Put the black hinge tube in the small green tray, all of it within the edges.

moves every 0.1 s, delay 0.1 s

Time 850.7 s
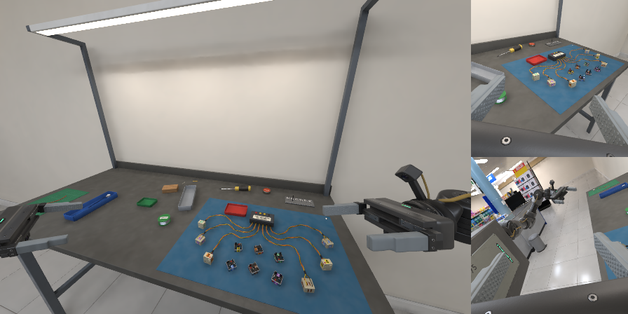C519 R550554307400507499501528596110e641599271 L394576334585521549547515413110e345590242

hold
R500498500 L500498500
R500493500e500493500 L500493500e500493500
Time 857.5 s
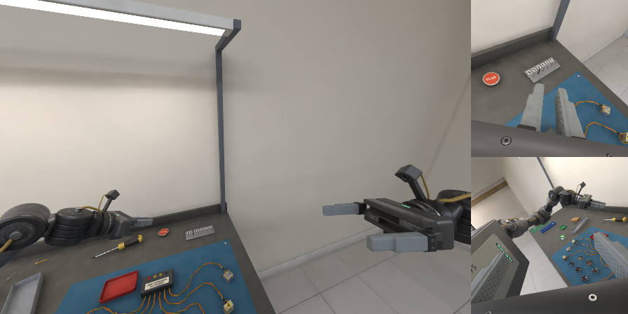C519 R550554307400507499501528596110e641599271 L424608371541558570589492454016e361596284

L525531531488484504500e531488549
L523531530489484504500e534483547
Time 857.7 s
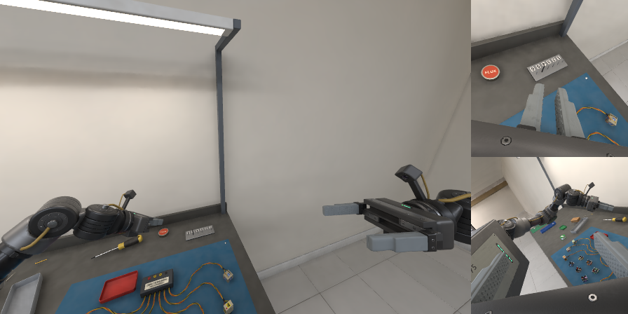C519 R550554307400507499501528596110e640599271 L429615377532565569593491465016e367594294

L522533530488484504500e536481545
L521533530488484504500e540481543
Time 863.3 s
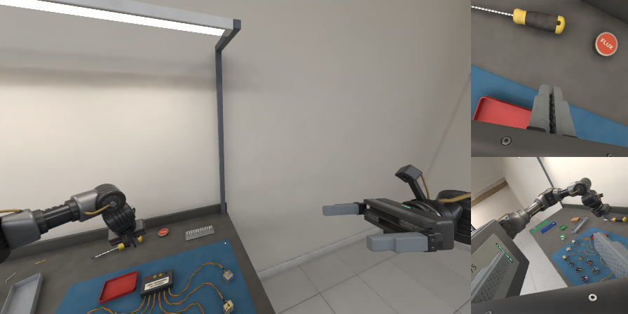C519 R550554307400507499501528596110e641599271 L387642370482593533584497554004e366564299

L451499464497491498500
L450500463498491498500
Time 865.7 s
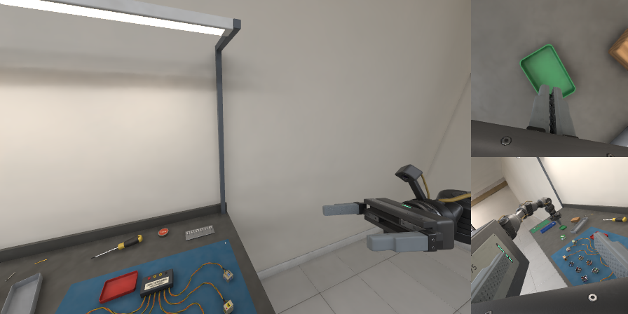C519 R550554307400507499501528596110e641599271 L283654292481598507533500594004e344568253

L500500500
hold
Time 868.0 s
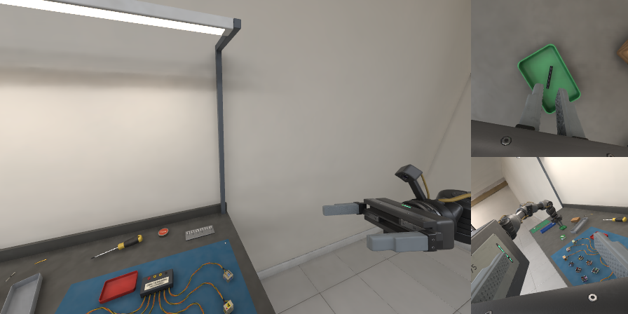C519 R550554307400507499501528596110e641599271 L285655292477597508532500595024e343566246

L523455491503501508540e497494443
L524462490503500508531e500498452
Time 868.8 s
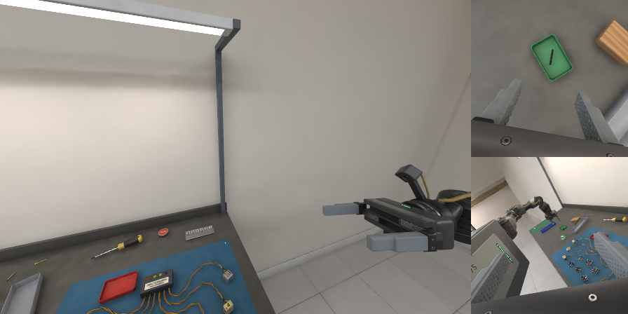C519 R550554307400507499501528596110e641599271 L296637288464593512533501594069e343563224

hold
hold
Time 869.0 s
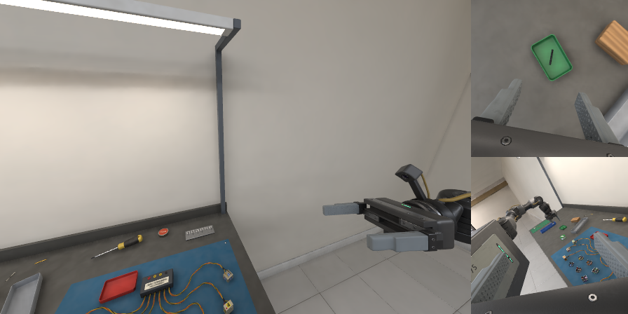C519 R550554307400507499501528596110e641599271 L296637288464593512533500594069e343563225

L500500500
hold
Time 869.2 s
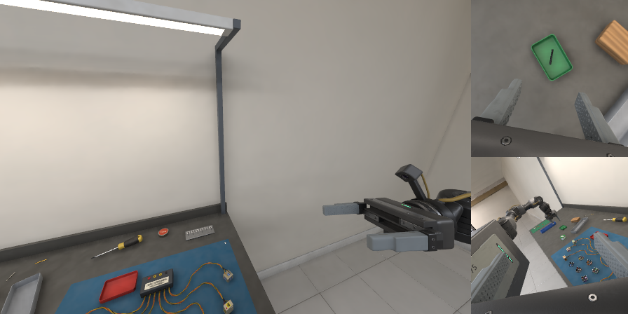C519 R550554307400507499501528596110e641599271 L296637288464593512533500594069e343563225

hold
hold
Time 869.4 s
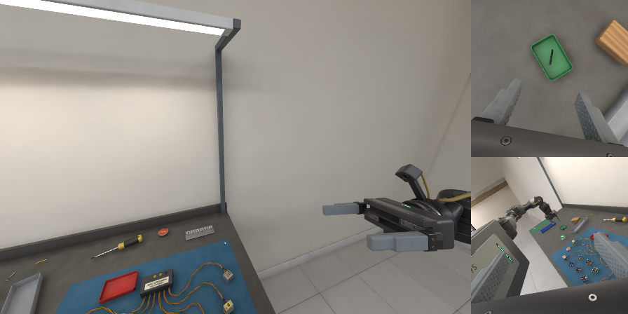C519 R550554307400507499501528596110e641599271 L296637288464593512533500594069e343563225

hold
hold
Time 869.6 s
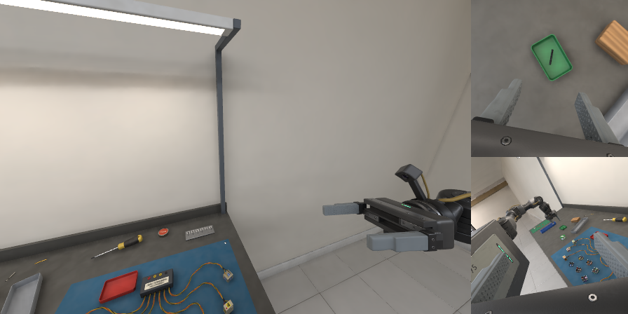C519 R550554307400507499501528596110e641599271 L296637288464593512533500594069e343563225

done
